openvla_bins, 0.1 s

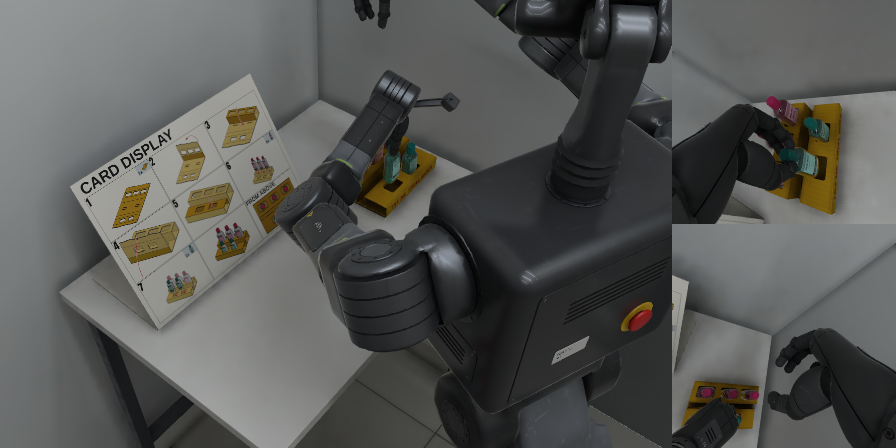R 71 -386 1362, 6 78 62, -52 -50 69, 33, tips 15 23 125, 24 71 125, 7 71 125, -10 40 66, -22 39 59. L 116 -158 1471, 0 70 71, 0 71 -70, 13, tips 15 -32 124, 24 -60 125, 6 -60 125, -10 -43 56, -22 -42 51. Base. Camera 1074, 0 -70 -71

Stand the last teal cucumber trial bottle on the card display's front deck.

128 128 128 128 128 128 88 128 128 128 128 128 128 128 128 128 128 128 128 128 128 128 129 129 129 129 128 129 0 128 128 128 128 128 128 128 128 128 128 128 128 128 128 128 128 128 128
